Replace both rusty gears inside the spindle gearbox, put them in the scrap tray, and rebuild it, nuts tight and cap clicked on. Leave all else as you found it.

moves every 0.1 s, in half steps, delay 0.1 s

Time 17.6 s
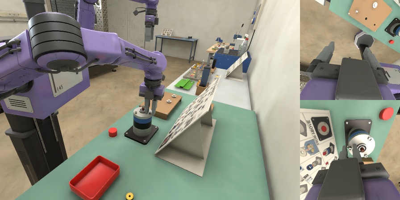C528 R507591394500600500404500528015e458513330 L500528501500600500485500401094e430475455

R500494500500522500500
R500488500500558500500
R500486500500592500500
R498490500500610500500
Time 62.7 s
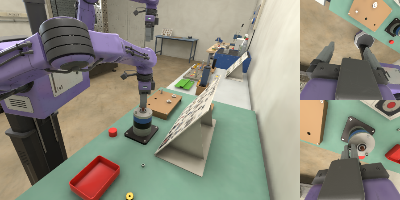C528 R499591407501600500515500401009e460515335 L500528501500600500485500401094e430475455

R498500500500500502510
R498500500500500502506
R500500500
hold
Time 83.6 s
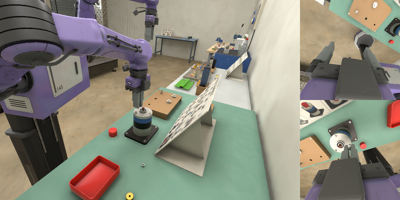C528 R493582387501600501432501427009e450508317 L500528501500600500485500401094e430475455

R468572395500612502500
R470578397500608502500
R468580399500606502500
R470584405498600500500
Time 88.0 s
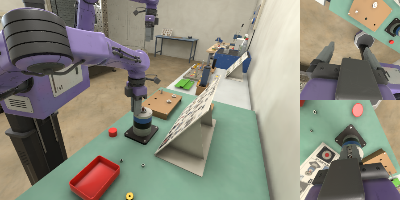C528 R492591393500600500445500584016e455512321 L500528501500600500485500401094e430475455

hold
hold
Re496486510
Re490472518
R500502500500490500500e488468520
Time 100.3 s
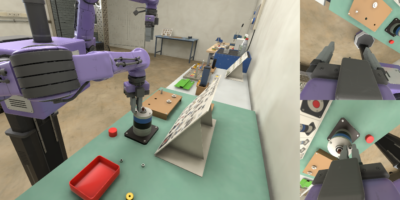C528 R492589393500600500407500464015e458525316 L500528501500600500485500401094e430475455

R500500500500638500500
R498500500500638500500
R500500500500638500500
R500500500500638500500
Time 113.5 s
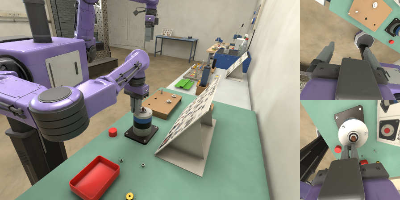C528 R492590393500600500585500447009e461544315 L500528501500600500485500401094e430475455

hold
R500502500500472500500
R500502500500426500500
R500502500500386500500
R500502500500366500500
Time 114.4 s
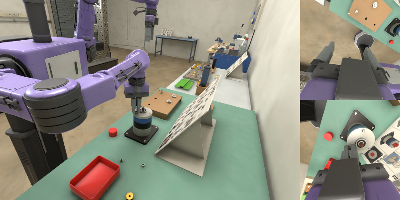C528 R492590393500600500592500539009e460539315 L500528501500600500485500401094e430475455

R500500500500360500500
R500500500500360498500
R500500500500358498500
R500500500500358498500
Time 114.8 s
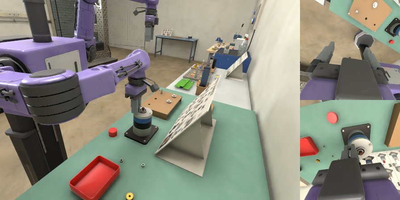C528 R492590393500600500533500594009e460534315 L500528501500600500485500401094e430475455

R500500500500358500500
R500500500500358500500
R500500500500358500500
R500500502500360500500
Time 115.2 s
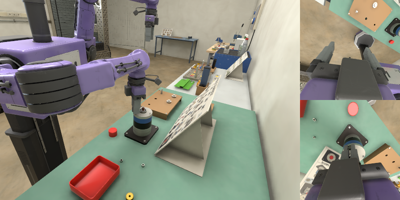C528 R492590393500600500451500587009e459530316 L500528501500600500485500401094e430475455

R500500502500360500500
R500500502500360500500e498490502
R500500502500358500500
R500500502500358500500
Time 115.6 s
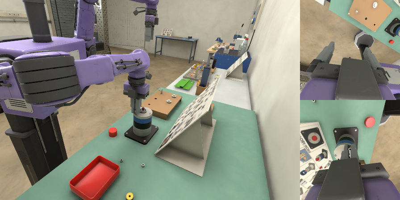C528 R492590393500600500403500523009e459526316 L500528501500600500485500401094e430475455

R500500502500386500500
R500500502500432500500
hold
hold
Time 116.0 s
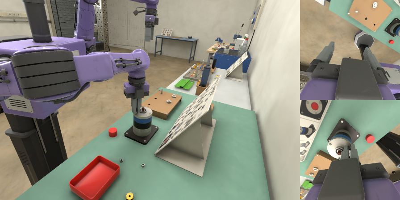C528 R492590393500600500410500456009e458524317 L500528501500600500485500401094e430475455

hold
R500502502500500500510
R500502502502500500506
R500500500
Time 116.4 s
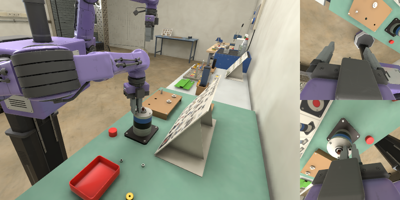C528 R492590393500600500412500453019e458524317 L500528501500600500485500401094e430475455

hold
R498498498500502500500
R500496500500508500500
R500492500500520500500
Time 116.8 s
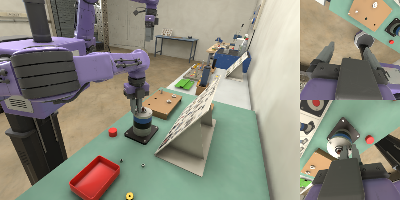C528 R492590393500600500412500453015e458524316 L500528501500600500485500401094e430475455

R500492500500550500500
R500494500500588500500
R500498500500618500500
R500500500500632500500
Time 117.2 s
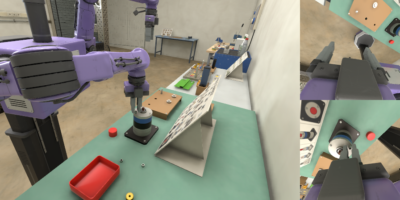C528 R492589393500600500403500477015e458525316 L500528501500600500485500401094e430475455

R500500500500636500500
R500500500500638500500
R500500500500638500500
R500500498500638500500e504524496
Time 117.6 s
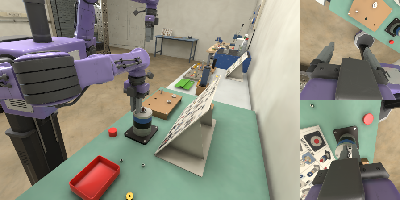C528 R492589393500600500415500553015e459527316 L500528501500600500485500401094e430475455

R500500500500638500500
R498502500500638500500
R500500500500638500500
R498500500500638500500
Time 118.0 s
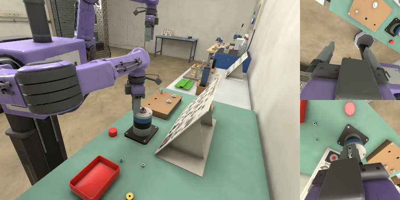C528 R492589393500600500480500598015e459531315 L500528501500600500485500401094e430475455

R500500500500638500500
R500500500500636500500
R500500500500636500500
R500500500500638500500
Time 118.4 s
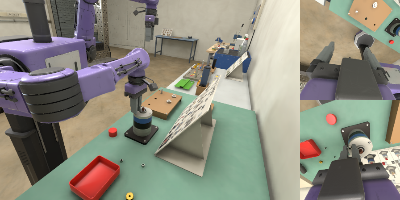C528 R492589393500600500558500581015e460534315 L500528501500600500485500401094e430475455

R500500500500638500500
R500500500500638500500e504538500
R500500500500638500500
R498502500500638500500
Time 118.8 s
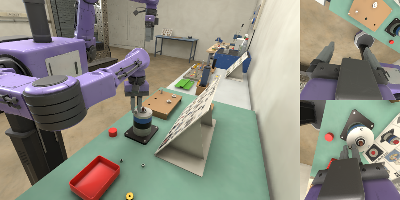C528 R492589393500600500599500514015e461539315 L500528501500600500485500401094e430475455

R500504500500610500500
R500508500500566500500
R500508500
R500506500500506500485
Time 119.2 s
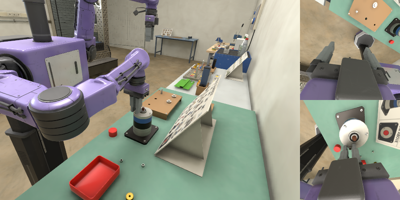C528 R492590393500600500586500449015e461545315 L500528501500600500485500401094e430475455

hold
hold
hold
hold
R498500500500470500500
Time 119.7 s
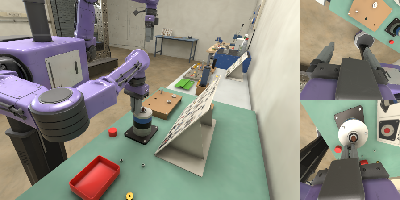C528 R492590393500600500585500447009e461545315 L500528501500600500485500401094e430475455

R498500500500422500500
R498500500500382500500
R498500500500360500500
R500500500500354500500
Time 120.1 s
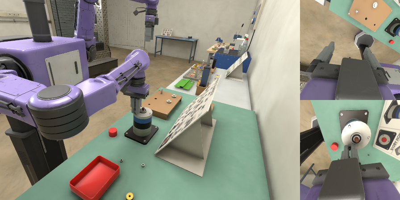C528 R492590393500600500598500480009e461543315 L500528501500600500485500401094e430475455

R500500500498352500500
R500500500498354500500
R500500500498354500500
R500500500500352500500
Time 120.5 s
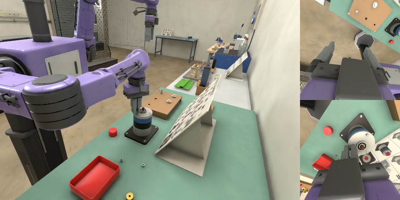C528 R492590393500600500579500561009e460537315 L500528501500600500485500401094e430475455

R500500500500352500500
R500500500500352500500
R500500500500354500500
R500500500500352500500
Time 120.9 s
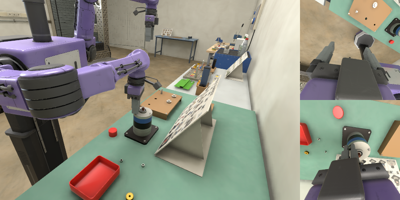C528 R491590393500600500504500600009e460532315 L500528501500600500485500401094e430475455

R500500500500352500500
R500500502500352500500e496486502
R500500502500354500500
R500500502500354500500
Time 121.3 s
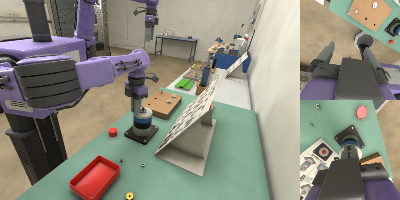C528 R492590393500600500426500567009e459528316 L500528501500600500485500401094e430475455

R500500502500352500500
R500500502500352500500
R500500502500352500500
R500500502500352502500
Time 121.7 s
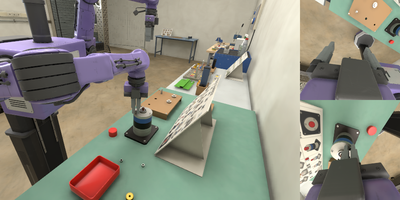C528 R492590393501600500401501486009e458525317 L500528501500600500485500401094e430475455

R498500502500352502500
R498500502500352500500
R498500502500354500500
R498498502500384500500
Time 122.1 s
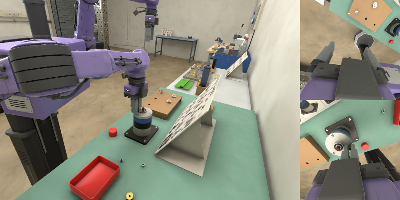C528 R492590393500600500447500415009e458522317 L500528501500600500485500401094e430475455

R498494502500430500500
hold
hold
hold
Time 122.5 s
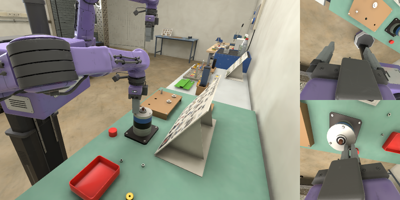C528 R492590393501600500496500400009e457521317 L500528501500600500485500401094e430475455

R500498500
hold
hold
R494472496500508500500
R486450488500522500500
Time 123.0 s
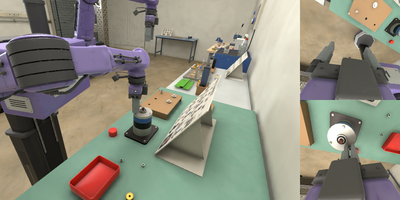C528 R492589393500600500496500400009e457520317 L500528501500600500485500401094e430475455

R463454467500558500500
R439484447500596502500e465502435
R423522430500622502500e462522419
R418548424500632502500e460538417
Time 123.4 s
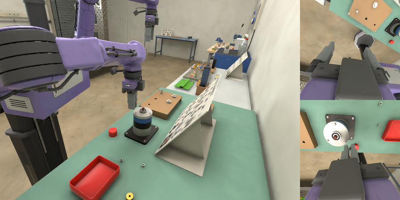C528 R487583389501600501468501405009e453518312 L500528502500600500485500401094e430475455

R418564424500634502500
R415570426500634502500
R415570428500636502500
R415570428498634502500
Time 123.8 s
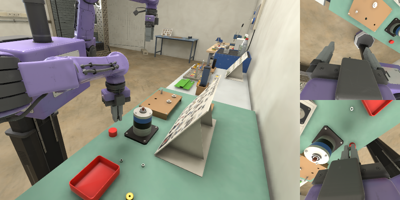C528 R473592376500600501411501455009e445525297 L500528501500600500485500401094e430475455

R419576432498626502500
R431584441498610500500
R453590461500576500500e463560465
R474590479500542500500
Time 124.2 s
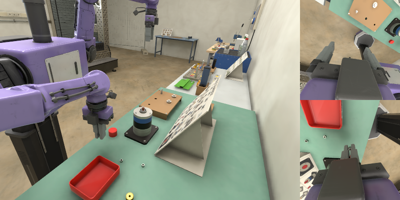C528 R459605364500600500404500528009e435534285 L500528501500600500485500401094e430475455

R490576494
R498556498
R500532500
hold
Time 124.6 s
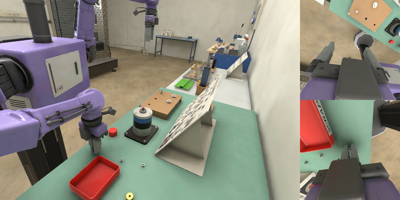C528 R456619361500600500411500545009e434541284 L500528501500600500485500401094e430475455

hold
hold
hold
R500502500500500500513
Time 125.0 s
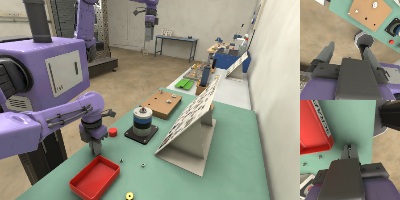C528 R456621361500600500411500545009e434542284 L500528501500600500485500401094e430475455

hold
hold
hold
R500494500
R500472500
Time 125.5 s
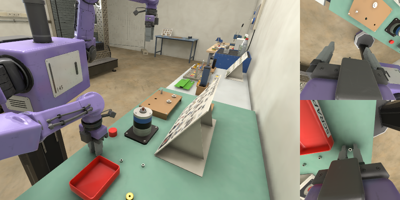C528 R456621361500600500411500545022e434542284 L500528501500600500485500401094e430475455

R502444502500498500500
R510414508500488500500
R522398518500472500540
R541396535500448502540
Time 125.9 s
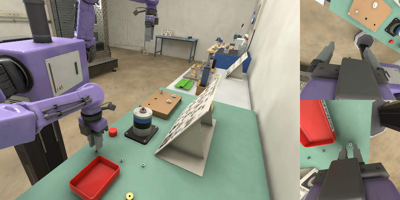C528 R457611362501600500409501542022e433538283 L500528501500600500485500401094e430475455

R557404549500428502540
R569412559500414502539
R573416563500408500500e557450565
R575418566500406500500
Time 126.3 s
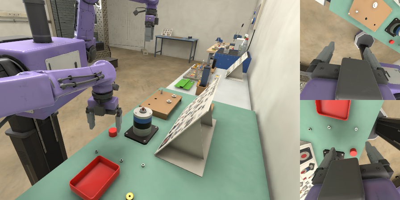C528 R467594370500600500400500501094e439528290 L500528501500600500485500401094e430475455

R577422566500404500500
R583442570500396500500
R590462576502388498500
R594482580502382498500
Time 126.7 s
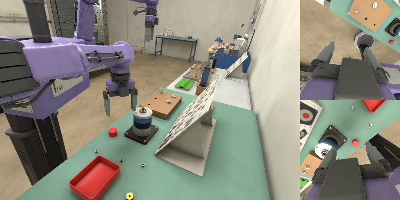C528 R480582382499600500416499446094e448520302 L500528501500600500485500401094e430475455

R594492580502382498500
R585504570500396498500
R569514557500414498500
R543526535500444498500
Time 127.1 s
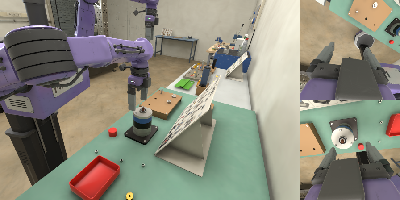C528 R495581395499600500467500406094e456517319 L500528501500600500485500401094e430475455

R522532516
hold
R502512498
hold
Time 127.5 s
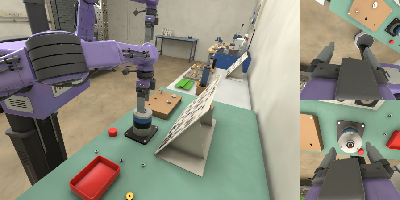C528 R499585398500600500485500401094e460520325 L500528501500600500485500401094e430475455

hold
hold
hold
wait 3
R500522500
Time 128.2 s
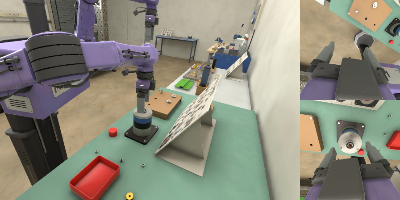C528 R499585398500600500484500401094e460520325 L500528501500600500485500401094e430475455

R500542500
R498552500
R500544500
R500528500
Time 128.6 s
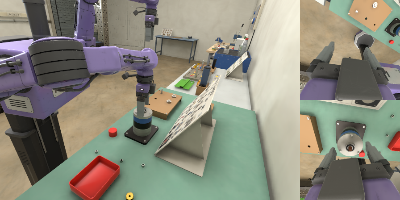C528 R499591398500600500484500401094e461522325 L500528501500600500485500401094e430475455

hold
hold
hold
R498500500500500500460
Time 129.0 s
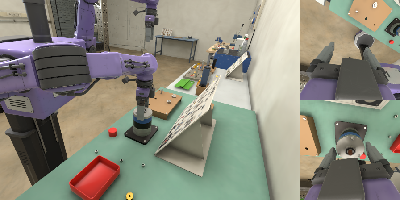C528 R499594398500600500484500401094e461524325 L500528501500600500485500401094e430475455

R500500500500500500460
R500500500500500500460
R500500500500500500490
R500490500500500500490
R500474500500500500490
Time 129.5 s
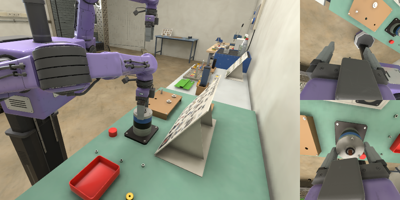C528 R499594398500600500484500401085e461524325 L500528501500600500485500401094e430475455

R500460500
R500456500
R498460500
R498468500
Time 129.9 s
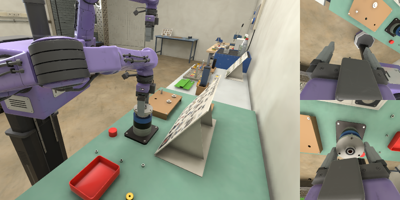C528 R499588398500600500484500401085e460522325 L500528501500600500485500401094e430475455

R500478500
R500488500
hold
hold
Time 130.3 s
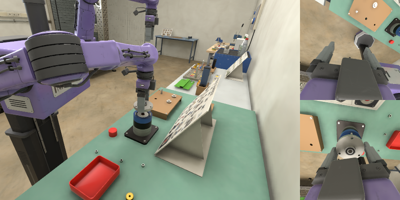C528 R499585398500600500484500401085e460520325 L500528501500600500485500401094e430475455

hold
R480494478500506500500
R459492453500514500500
R435488427500522500500
R422492410500526500500
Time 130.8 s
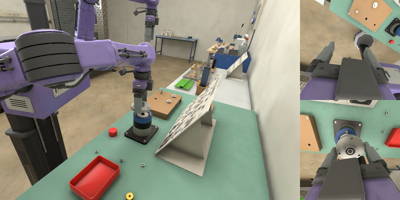C528 R496584394501600500480500402085e458519321 L500528502500600500485500401094e430475455

R418516408500528502500
R422546414500526502500e450528407
R431576427500522502500
R441596437500520502500
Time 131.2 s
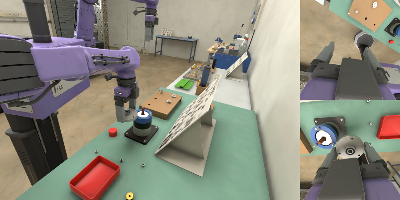C528 R482588379501600501465501406085e449520304 L500528501500600500485500401094e430475455

R451610447500516502500
R459614457500514502500
R473610471
R484598486
